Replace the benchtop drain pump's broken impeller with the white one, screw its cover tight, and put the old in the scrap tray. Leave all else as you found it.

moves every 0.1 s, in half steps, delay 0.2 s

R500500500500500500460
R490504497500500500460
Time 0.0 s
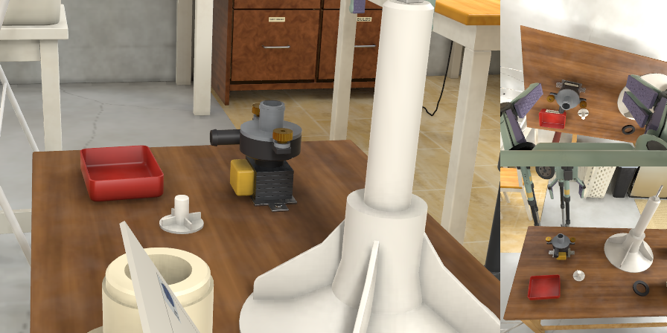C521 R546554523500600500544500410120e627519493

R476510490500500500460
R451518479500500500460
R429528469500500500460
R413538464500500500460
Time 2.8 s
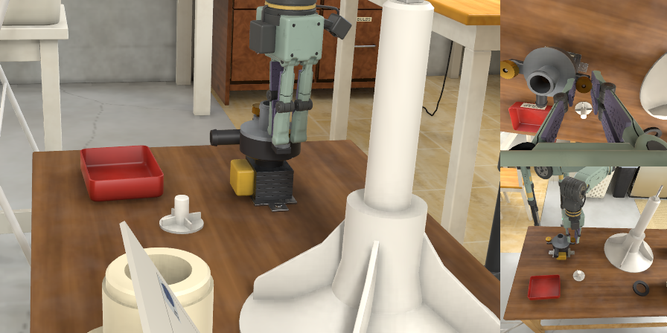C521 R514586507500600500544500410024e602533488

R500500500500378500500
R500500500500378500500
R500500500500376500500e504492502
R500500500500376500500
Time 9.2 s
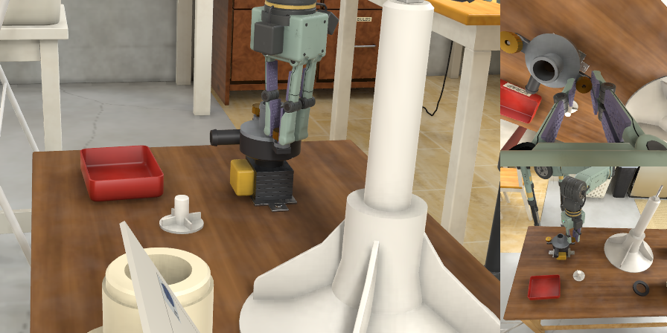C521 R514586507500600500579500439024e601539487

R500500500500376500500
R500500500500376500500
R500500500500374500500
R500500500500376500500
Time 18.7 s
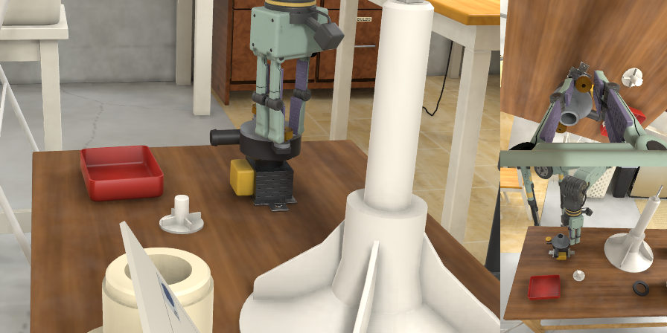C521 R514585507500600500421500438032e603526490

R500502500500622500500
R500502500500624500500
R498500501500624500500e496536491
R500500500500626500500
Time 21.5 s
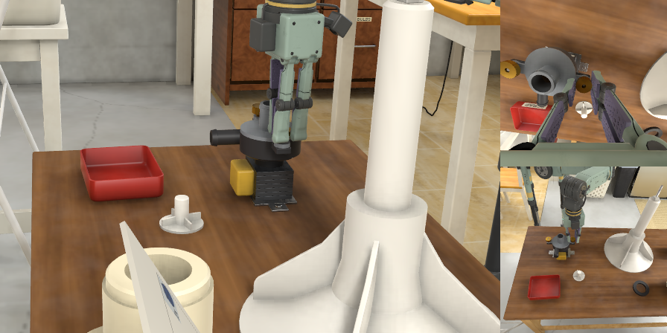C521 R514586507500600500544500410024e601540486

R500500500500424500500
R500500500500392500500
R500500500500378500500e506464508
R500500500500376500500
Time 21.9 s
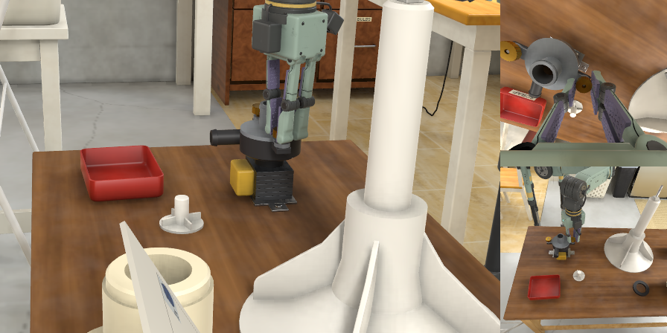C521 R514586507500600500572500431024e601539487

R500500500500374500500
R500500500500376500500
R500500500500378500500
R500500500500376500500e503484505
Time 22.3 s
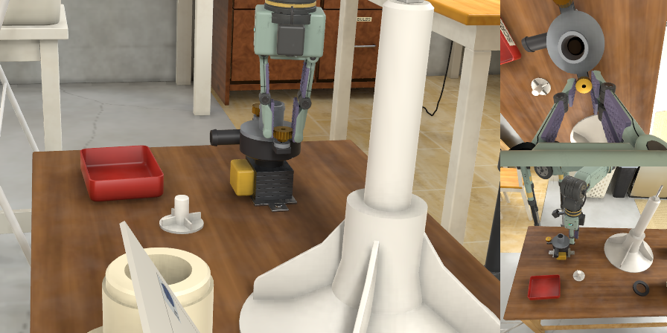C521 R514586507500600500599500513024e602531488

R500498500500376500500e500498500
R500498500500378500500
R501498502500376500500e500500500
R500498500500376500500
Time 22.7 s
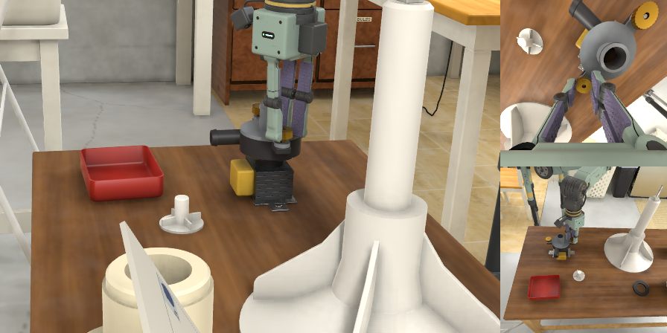C521 R514586507500600500553500585024e603528489

R500498500500376500500e499506498
R500498500500374500500e499506498
R500498500500376500500
R498498501500376500500e500500500
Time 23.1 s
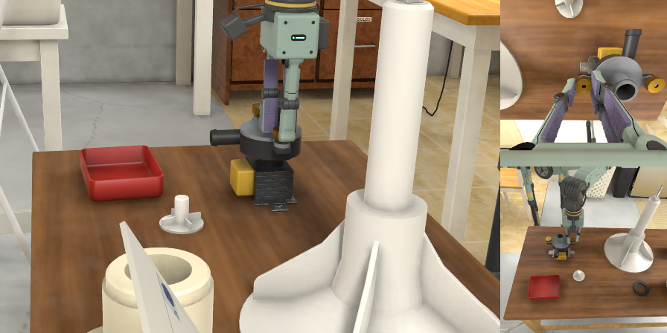C521 R514586507500600500466500594024e603527490

R500498500500376500500
R498498501500376500500e500508497
R500498500500374500500e502502499
R498494501500378500500e499504498
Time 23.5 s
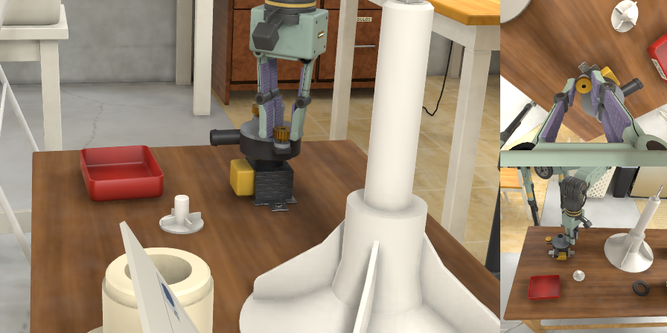C521 R514586507500600500405500532024e603527490

R500492500500378500500e500500500
R500494500500404500500e501496502
R500496500500450500500
hold
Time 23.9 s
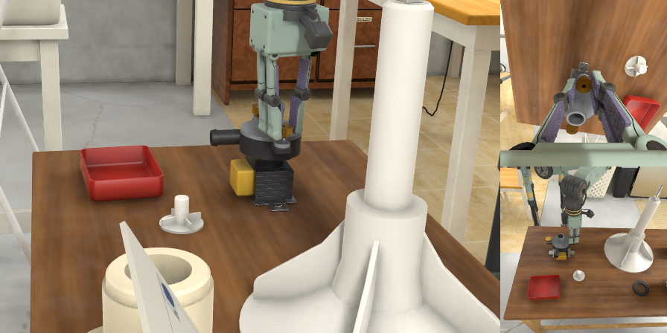C521 R514584507500600500415500447024e603528490

hold
R500500500500500500500
hold
R503492500500502500500
R504476502500504500500
R517470507500526500500
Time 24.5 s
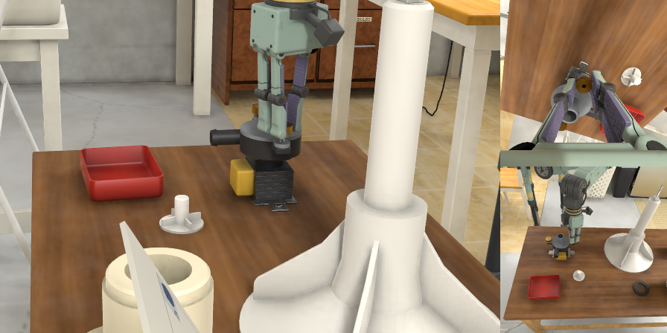C521 R514584507500600500422500437024e603527490

R539478517500560500500
R556496524500590500500
R561512528500610500500e543542481
R560526529499618498500
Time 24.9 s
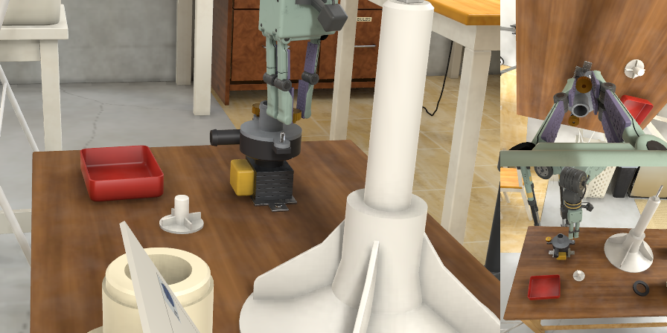C521 R518579509500600500411500455024e607526490

R556536527500620497500
R553542523500620497500
R549548521502622499500
R544554520502622499500
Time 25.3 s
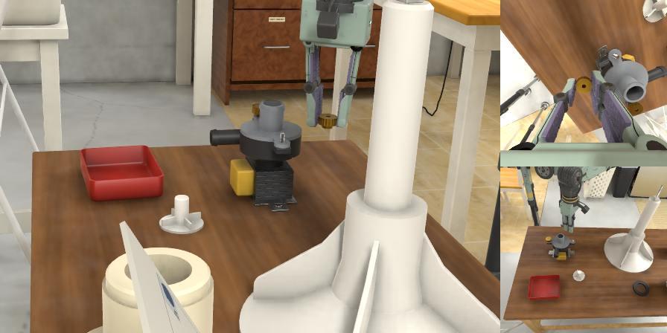C521 R531584515500600499406500535024e616535486

R537560518500622500500
R529566514500616500500e523568494
R520568510500606500500e515562497
R512562506500578500500e509550499
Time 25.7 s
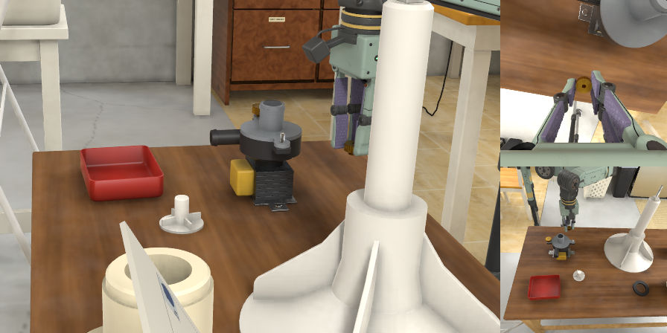C521 R540595519500600500467500595024e622548484

R504550502500540500500
R501532502500514500500
R500518500
R500506500500500500514
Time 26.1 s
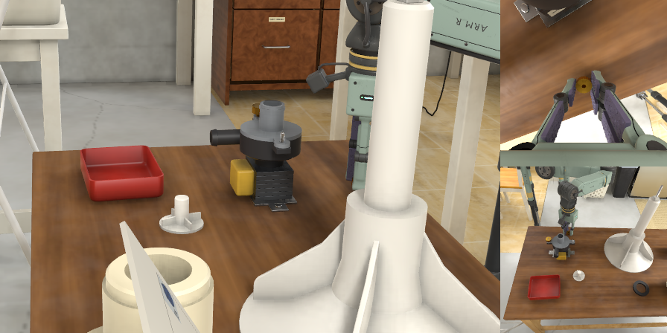C521 R543608520500600500523500597024e625559483

hold
hold
hold
R500498500
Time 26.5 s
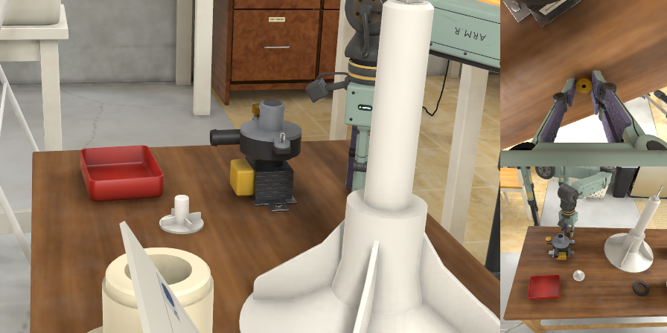C521 R543610520500600500525500597028e625560483

hold
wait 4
R500502500
hold
hold
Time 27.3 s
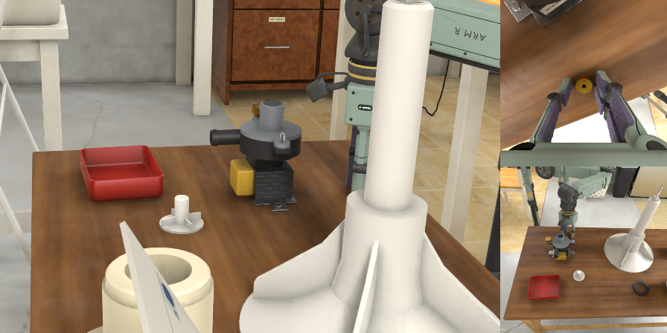C521 R543610520500600500524500597038e625560483

hold
R500484500
R500464500500504500500
R496442501500524500500e497452500
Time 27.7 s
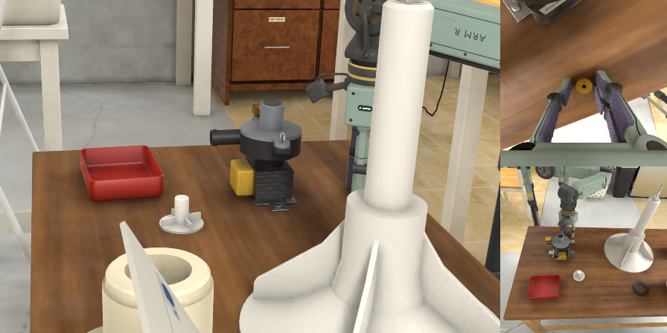C521 R543610520500600500524500597038e625560483

R492434503500550500500e488432504
R485428506500580500500e481436504
R477428509500600500500e470440506
R466432514500610500500e464436508
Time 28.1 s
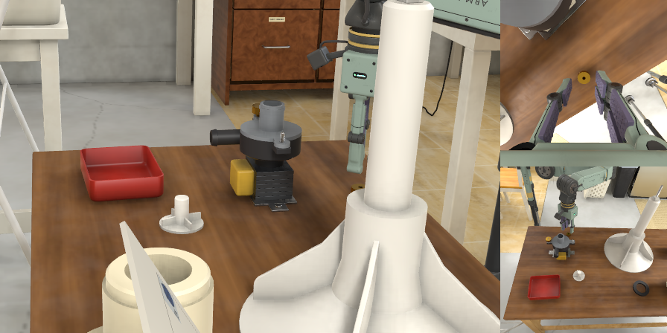C521 R542598521500600500548500588038e624551484

R458436517500612500500e453446509
R451444520500612500500e442454512
R445452522500612500500e438464512
R439458524500614500500e429482511
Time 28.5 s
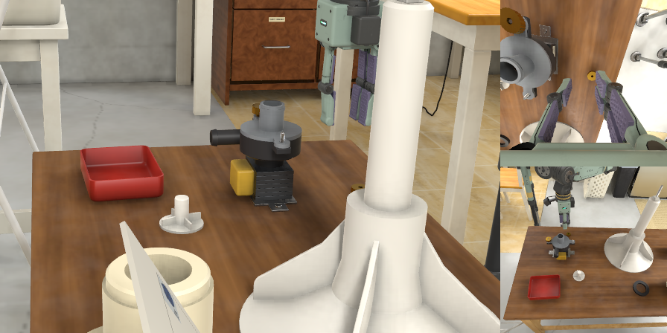C521 R534584524500600500596500528038e616538485

R437466525500612500500e430480515
R432476529500614500500e425484519
R430486530500610500500
R434504528501598502500e428510517
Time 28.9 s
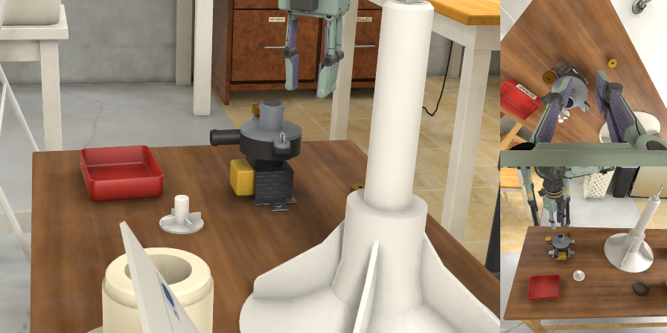C521 R521575529500600500585500448038e602533488

R440520523501582502500e447496518
R465536513500548503500
R485546506498520501500
R498546501
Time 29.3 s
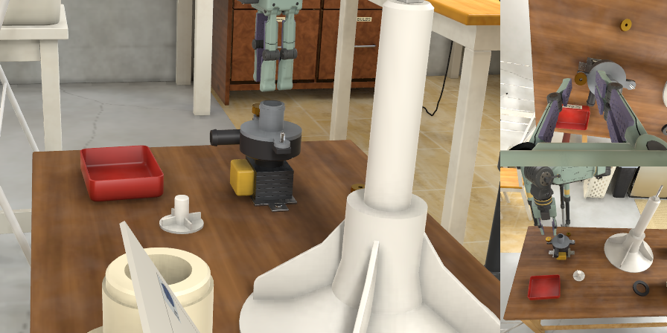C521 R508577535501600500536500407038e587532492

R500538500500500503477
R502526499
R502512499
R500504500
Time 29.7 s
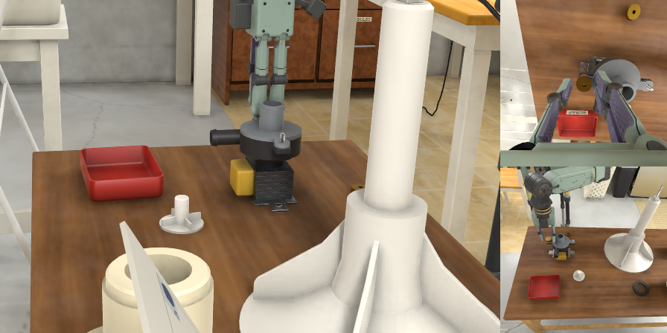C521 R507586535500600500532500405038e586536492

hold
hold
hold
hold
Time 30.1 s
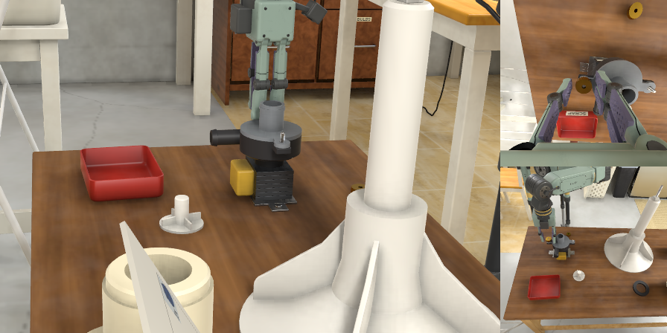C521 R507587535499600500532500405035e586537491

hold
R500500500500450500500
R500500500500400500500
R500500500502378499500
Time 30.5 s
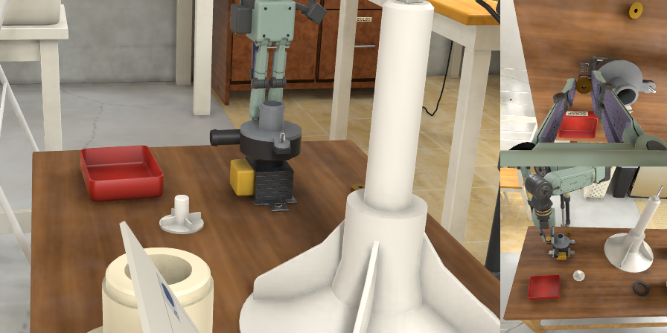C521 R507587535499600500535500406024e586537491

R500500500502376499500
R502500499500376500500
R502500499500376500500e505478507
R502500499500374500500e502490503
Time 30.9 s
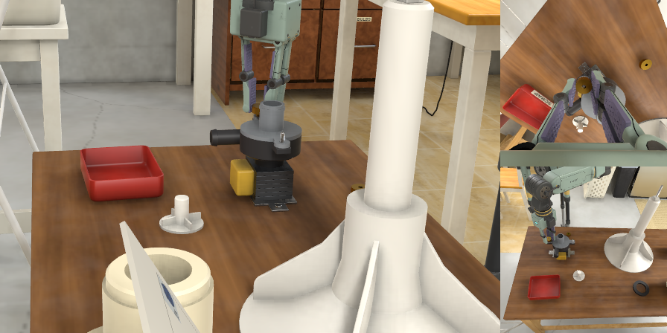C521 R507587535500600500594500466024e587531493

R502498499500376500500
R503498500500376500500e500500500
R503498500500378500500
R503498500500378500500e499506498
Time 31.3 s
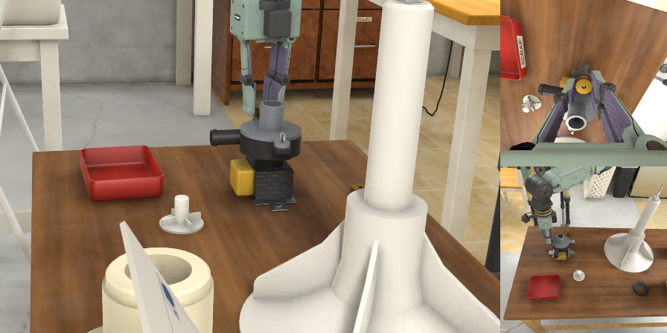C521 R507587535500600500585500553024e588527494

R503498500500378500500e499504498
R501498502500374500500e499504498
R501498502500378500500e500500500
R501498502500376500500e501496502
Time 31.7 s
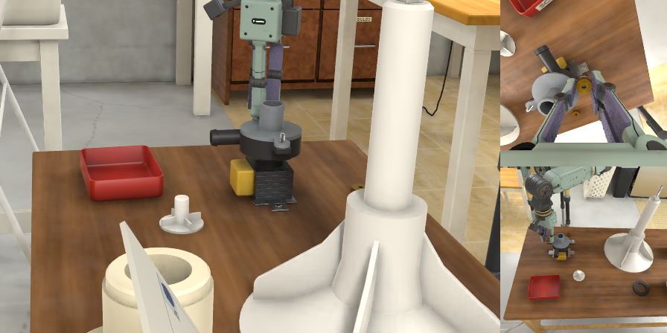C521 R507586535500600500512500599024e588528493

R501498502500376500500e499504498
R501498502500374500500
R501498502500378500500e499504498
R501498502500378500500e500502500
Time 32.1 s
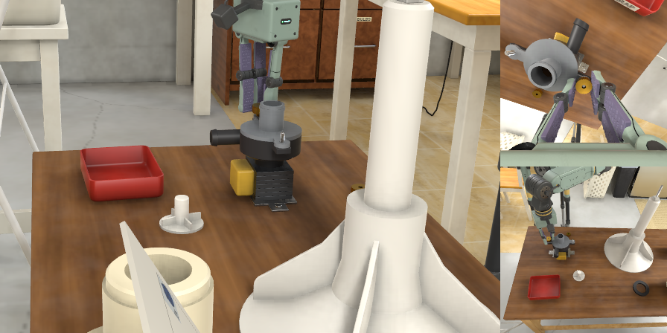C521 R507586535500600500429500571024e588528493

R501498502500376500500e499506498
R501498502500378500500e499504498
R500498500500386500500
R500498500500424500500
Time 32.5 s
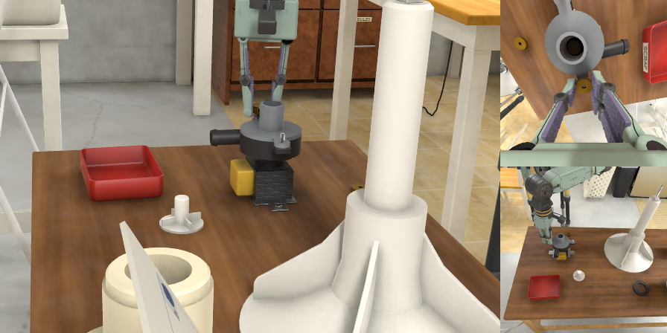C521 R507586535500600500401500490024e588528494

hold
hold
hold
R500498500500500500510
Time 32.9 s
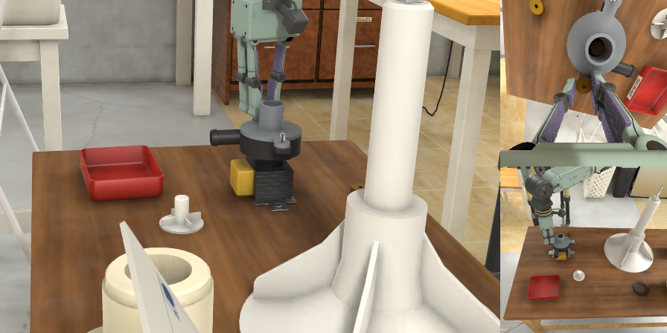C521 R507586535500600500415500448024e588526494

R500498500500500500508
hold
hold
R500500500500526500500
R500500500500574500500
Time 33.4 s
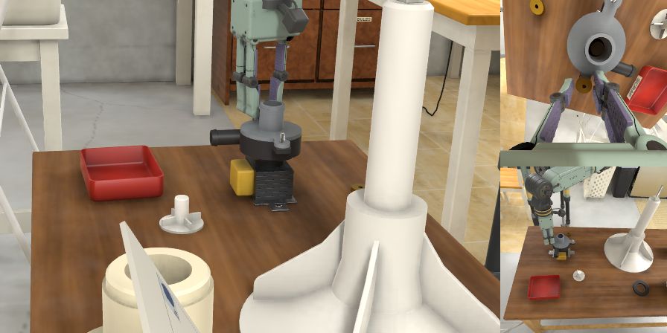C521 R507586535500600500415500448032e588526494

R498500501500612500500
R500500500500624500500e492542489
R500500500500622500500
R500502500500622500500
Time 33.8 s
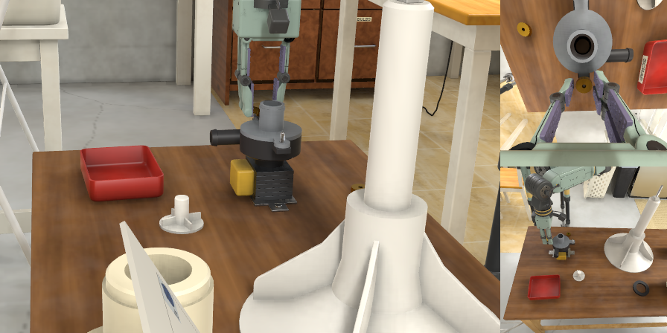C521 R507586535500600500400500492032e587529493

R500500500500624500500
R500500500500626500500
R500500500500626500500
R500500500500626500500e497510500
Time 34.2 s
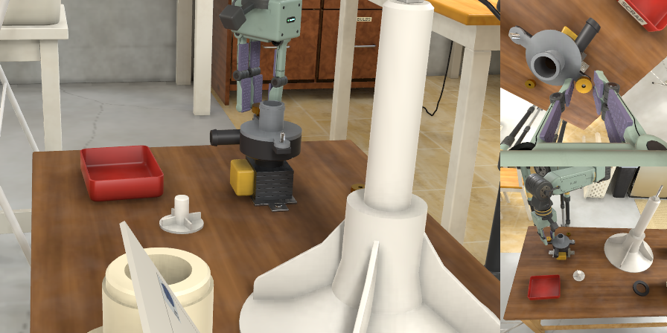C521 R507586535500600500430500572032e586537491

R500500500500624500500e498500501
R500500500500624500500
R500500500500624500500e500500500
R500502500500624500500e503492500
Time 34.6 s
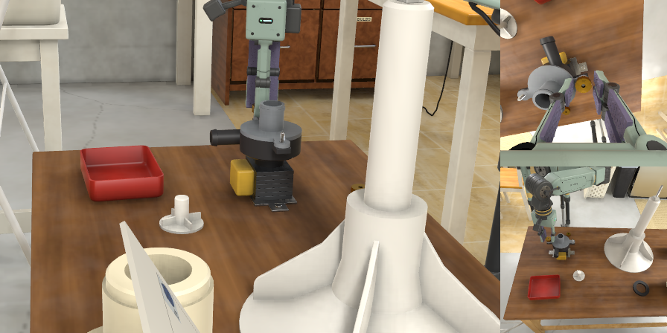C521 R508586535500600500513500599032e585539491

R500500500500622500500
R500500500500624500500e497506500
R500500500500624500500e503492500
R500500500500624500500
